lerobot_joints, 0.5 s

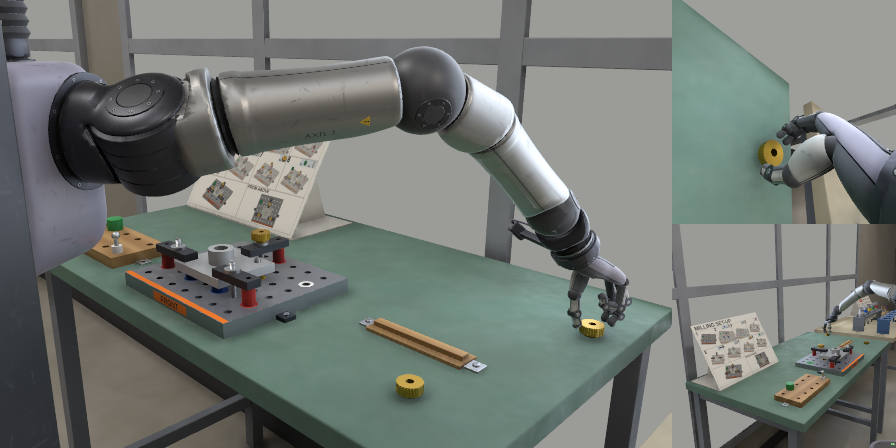R joints 125 66 -2 61 100 22 -120, 426 -649 26, 0 0 -100, 50 -87 0, 40, tips 13 13 104, 20 66 105, 5 66 105, -9 34 55. Torso joints 756. Base. Camera -497 -508 421, 93 25 -28, 26 -96 0
{"j1.pos": 124.5, "j2.pos": 65.7, "j3.pos": -2.5, "j4.pos": 61.3, "j5.pos": 99.7, "j6.pos": 21.7, "j7.pos": -120.3, "grip.pos": 49, "thumb_x.pos": 12.7, "thumb_y.pos": 13.4, "thumb_z.pos": 103.9, "index_x.pos": 19.8, "index_y.pos": 65.8, "index_z.pos": 105.1, "middle_x.pos": 5.2, "middle_y.pos": 66.0, "middle_z.pos": 104.9, "ring_x.pos": -8.8, "ring_y.pos": 34.0, "ring_z.pos": 55.5, "t1.pos": 756.4, "forward.pos": 0.0, "left.pos": 0.0, "turn_left.pos": 0.0}

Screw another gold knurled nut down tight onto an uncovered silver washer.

{"j1.pos": 121.2, "j2.pos": 65.3, "j3.pos": -1.0, "j4.pos": 60.5, "j5.pos": 99.9, "j6.pos": 20.4, "j7.pos": -119.2, "grip.pos": 40, "thumb_x.pos": 12.8, "thumb_y.pos": 18.4, "thumb_z.pos": 103.9, "index_x.pos": 19.8, "index_y.pos": 60.3, "index_z.pos": 105.2, "middle_x.pos": 5.1, "middle_y.pos": 60.6, "middle_z.pos": 104.9, "ring_x.pos": -8.4, "ring_y.pos": 34.0, "ring_z.pos": 54.9, "t1.pos": 756.4, "forward.pos": 0.1, "left.pos": -0.1, "turn_left.pos": 0.0}
